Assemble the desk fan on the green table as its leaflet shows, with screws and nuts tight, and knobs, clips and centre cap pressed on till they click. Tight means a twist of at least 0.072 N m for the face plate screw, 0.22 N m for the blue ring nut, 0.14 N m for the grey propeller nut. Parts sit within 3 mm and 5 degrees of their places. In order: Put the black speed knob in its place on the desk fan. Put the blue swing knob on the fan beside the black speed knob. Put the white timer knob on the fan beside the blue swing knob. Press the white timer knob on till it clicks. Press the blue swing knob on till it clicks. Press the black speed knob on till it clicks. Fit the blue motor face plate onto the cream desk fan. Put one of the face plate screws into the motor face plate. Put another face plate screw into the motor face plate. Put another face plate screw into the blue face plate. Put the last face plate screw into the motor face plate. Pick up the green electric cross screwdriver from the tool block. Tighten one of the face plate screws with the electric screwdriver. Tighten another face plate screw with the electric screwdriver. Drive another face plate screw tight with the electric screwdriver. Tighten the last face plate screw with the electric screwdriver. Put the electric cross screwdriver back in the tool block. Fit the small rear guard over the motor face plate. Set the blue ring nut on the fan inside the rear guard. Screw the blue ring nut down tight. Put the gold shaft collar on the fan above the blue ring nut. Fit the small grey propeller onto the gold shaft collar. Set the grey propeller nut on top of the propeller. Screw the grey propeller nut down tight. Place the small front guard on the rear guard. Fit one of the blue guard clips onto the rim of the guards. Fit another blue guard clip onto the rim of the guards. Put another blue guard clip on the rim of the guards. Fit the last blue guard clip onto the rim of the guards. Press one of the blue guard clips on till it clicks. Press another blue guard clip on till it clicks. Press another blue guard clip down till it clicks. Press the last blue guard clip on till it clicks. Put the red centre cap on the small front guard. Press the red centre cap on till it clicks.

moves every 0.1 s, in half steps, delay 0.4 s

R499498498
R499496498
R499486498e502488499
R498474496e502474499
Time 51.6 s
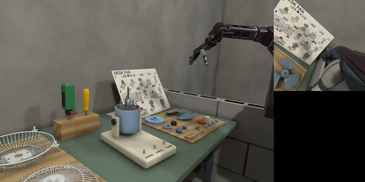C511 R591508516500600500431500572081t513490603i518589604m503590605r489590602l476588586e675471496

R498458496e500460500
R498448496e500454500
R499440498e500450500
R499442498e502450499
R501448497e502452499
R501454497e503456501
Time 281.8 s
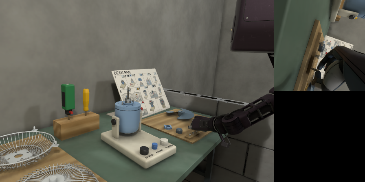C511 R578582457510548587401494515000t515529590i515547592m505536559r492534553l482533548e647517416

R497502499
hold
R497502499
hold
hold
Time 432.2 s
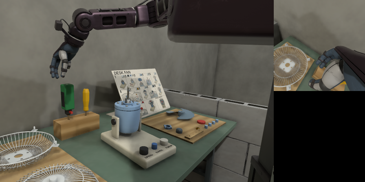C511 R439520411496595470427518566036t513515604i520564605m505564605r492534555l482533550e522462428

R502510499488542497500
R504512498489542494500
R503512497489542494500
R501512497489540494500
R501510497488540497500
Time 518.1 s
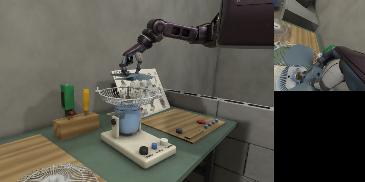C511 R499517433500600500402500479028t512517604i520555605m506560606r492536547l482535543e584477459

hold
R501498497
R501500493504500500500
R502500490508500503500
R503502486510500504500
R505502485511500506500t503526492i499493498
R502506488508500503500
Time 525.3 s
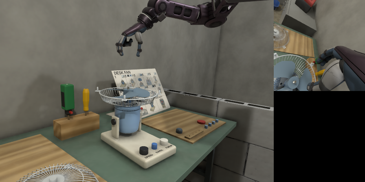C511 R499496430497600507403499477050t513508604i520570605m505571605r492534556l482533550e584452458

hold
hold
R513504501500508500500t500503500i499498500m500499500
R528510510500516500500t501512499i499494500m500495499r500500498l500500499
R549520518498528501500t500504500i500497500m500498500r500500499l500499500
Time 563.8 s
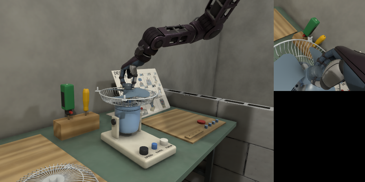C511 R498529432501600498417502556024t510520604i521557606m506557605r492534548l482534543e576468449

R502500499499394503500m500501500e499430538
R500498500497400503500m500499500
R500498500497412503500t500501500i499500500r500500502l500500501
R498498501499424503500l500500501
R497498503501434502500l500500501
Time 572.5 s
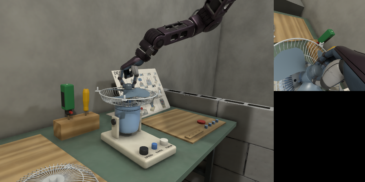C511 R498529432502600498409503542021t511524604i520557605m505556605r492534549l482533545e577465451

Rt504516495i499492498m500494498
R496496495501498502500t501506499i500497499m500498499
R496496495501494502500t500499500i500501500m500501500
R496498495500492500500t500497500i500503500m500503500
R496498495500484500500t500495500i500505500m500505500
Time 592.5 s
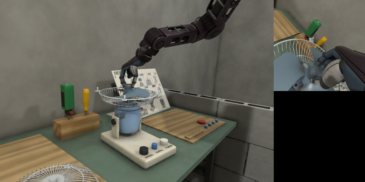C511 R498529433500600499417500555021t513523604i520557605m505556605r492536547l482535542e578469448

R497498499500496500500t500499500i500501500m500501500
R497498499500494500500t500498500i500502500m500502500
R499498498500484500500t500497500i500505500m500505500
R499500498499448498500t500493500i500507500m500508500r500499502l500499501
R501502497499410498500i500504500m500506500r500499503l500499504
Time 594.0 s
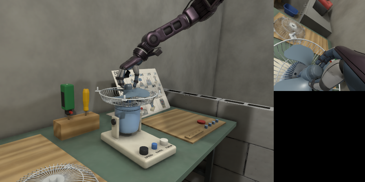C511 R498529433501600501414501448036t512515605i520563605m506563605r492534554l482533549e570448458

R498498494498394501500e419510474
R498498494497432499500
R499498498500472500500
hold
hold
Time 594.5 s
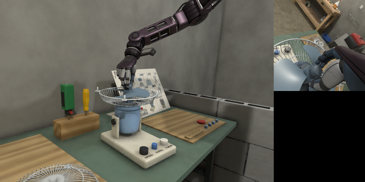C511 R498529433500600500480500402036t512515605i520563605m506563605r492534555l482532550e558455453

hold
hold
Rt500510500i500491500m500491500
R500498496502502499500t500506499i500497500m500498500
R500498496502504499500t500502500i500498500m500499500
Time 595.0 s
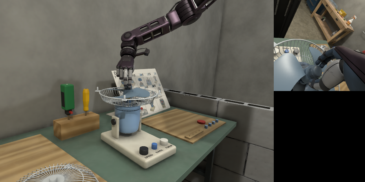C511 R498529433500600499492499400036t512515605i520563605m506563605r492534555l482532550e555455452

R501498497502506499500t500500499m500495500
R501500497500508500500t500499500m500496500
R501500497500512500500m500495500
R501500497500516500500t501507499i499496499m500498499l500500499
R502498499500524500500t501514497i499493499m499495498r500500497l500500498
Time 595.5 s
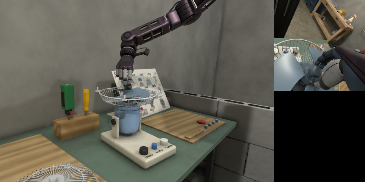C511 R498529433500600500490500401028t512519604i520560605m506559605r492534555l482532550e555454452

R502498499500532500500t502515496i499493498m499494497
R501498497500536500500t502516496i499492499m499492497l501500498
R501498497500536500500t502518494i499490497m500490496r500500498l501500498
R501498497500536500500t502520494m500489496r500500498
R501498497501536502500t503521493i499489497m500488496r500500498l500500498
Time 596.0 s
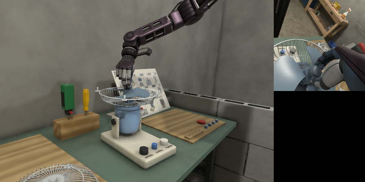C511 R498529433501600500474500403023t512522604i520558605m505557605r492534553l482533549e559454453

R501498497501536502500r500500498l500500498
R501498497500536500500t503523492i498489497m499487495r500500498
R501498497500536500500t503521493m499488495r500500498l500501498
R498498496500536500500r500501498
R499498498500536500500
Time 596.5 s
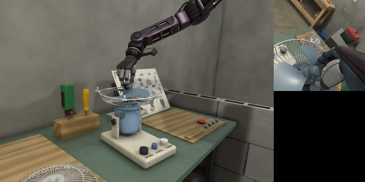C511 R498529433500600500447500415022t512522604i520557605m506557605r492534551l483533546e566453455

R499498498500536500500
R501498497500536500500
R501498497500536500500m500489496r499501499l500501499
R500498496500536500500
R498498496500536500500
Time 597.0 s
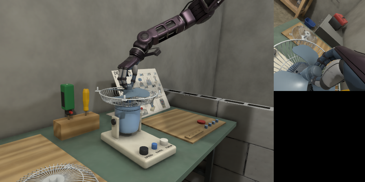C511 R498529433501600500425500434022t512522604i520557605m505556605r492535548l482534544e570451457

R498498496500536500500
R500498496500536500500
R500498496500536500500
R498498496500536500500
R499498498500538500500t505525491i499488497m499487495r500501499l500501500
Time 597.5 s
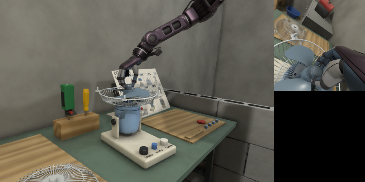C511 R498529432501600500409501459022t512522604i520557605m506557605r491535547l482535543e573450458

R499498498502538499500t505528489i499487496m499486494
R499498498502536499500i498487496
R498498496500536500500t504522493i498490497m500489496
R499498498501536502500
R499498498501536502500t506525491i498489496m499487495
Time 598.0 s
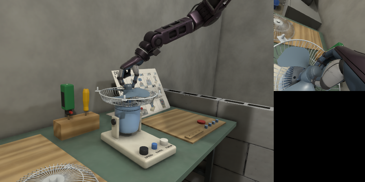C511 R498529432501600500401501487022t512522604i520556605m505556605r491536547l482535543e577455456

R501500497500536500500t507528489i498487496m499485494
R501500497500536500500t508531487i498486495m499484493
R499498498502538499500
R499498498502534499500
R499498498500526500500t510531487
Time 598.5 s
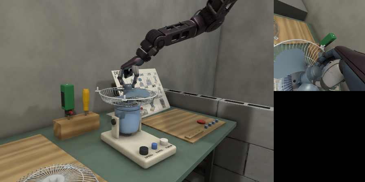C511 R498529432500600499401500516022t509522604i520556605m505557605r491536547l482536543e579461453

R499498498500518500500
R502498499500514500500t512531487
R502498499500512500500
R501498497500514500500t513530487
R501498497500514500500
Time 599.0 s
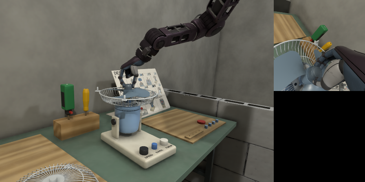C511 R498529432500600499408500539021t507522604i521555605m507557605r491536547l482536543e579465450

R501500497500496500500
Rt514530487
R501498497
hold
hold
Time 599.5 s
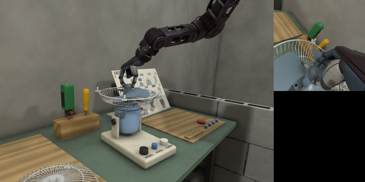C511 R498529432500600499411500545021t509523604i521555605m507557605r491536547l482536543e578466450

Rt508517495i498492498m498490497
Rt501502500i500499500m500499500
Rt500498500i500502500m500502500
Rt501496500i500504500m501504500
Rt502491500i500509500m500508500r500500501l500500501
Rt503490500i500511500m499509499r500499504l500498502
Rt502494500i499506500m499505499r500497504l501498505
Rt501498500m499501500r500498505l500499503
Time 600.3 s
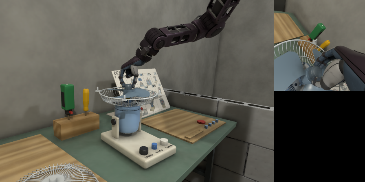C511 R498529432500600499409500542026t510520604i521558605m507560606r491536547l482536543e579466450

Ri499499500r500500503
Rt500501500r500500503l500500501
hold
R499498498r500500502l501500502
R499492498r500500502
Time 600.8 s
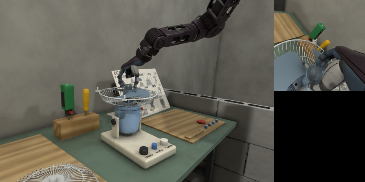C511 R498529432500600499409500542042t512512604i520566605m506567605r491534552l481534547e579466450

R499480498
R499470498l500500501
R499468498l500499501
R501474497
hold
hold
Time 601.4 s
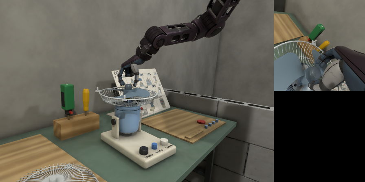C511 R498526432500600499409500542041t512513604i520566605m506566606r491534556l482534549e579465451

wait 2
Rt500498501i499503501m500497499
Rt500492501i497510501m499485491
Rt501484500i496517500m499473475
Rt500480498i494518498m499476467
Rt500484498i495513498m501486468
Ri497507498m501497483
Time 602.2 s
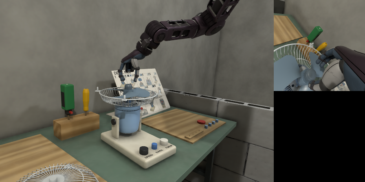C511 R498523432500600499409500542042t512512605i520568606m505564605r491534556l482533550e579463452

Rm501498493
Rm500499496
hold
Re492486508
R499498498e485472515
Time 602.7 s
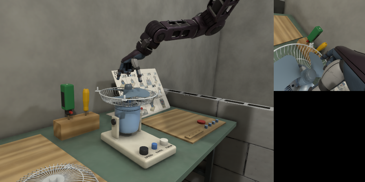C511 R498523432500600499409500542061t512490603i513588604m505537566r491534556l482533550e579463452

Re478462520
Re477460518
R499500498e477462516
Re474460515
Re473462514
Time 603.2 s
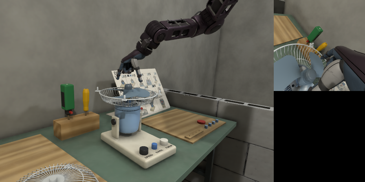C511 R498523432500600499409500542061t512489603i513589604m505536562r491534556l482533550e577459454

hold
hold
hold
R491502478500492500500t500505501i499494501
R479504457500482500500t501510499i499486495
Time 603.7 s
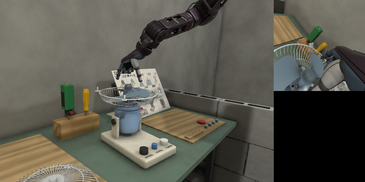C511 R498523432500600499409500542061t512489603i513589604m505536562r491534556l482533550e571451457

R465508428500470500500t501513494i500483489e453516487
R455512410502462499500t500513488i500487487e438518481
R447514396500458500500t500511488i501490492e425522473
R446516395500458500500t500512492i501490497e425522467
R448516392500456500500t501511496i501491499e423520463
